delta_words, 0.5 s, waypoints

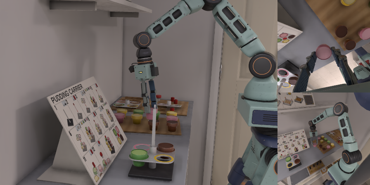R 62 333 1326, 17 98 -8, 49 -1 87, 53. Base. Camera 474, 1 20 98, 100 -3 0

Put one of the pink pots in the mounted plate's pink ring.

R left 27 down 4 near 196 cw 7 close 10 B500500500
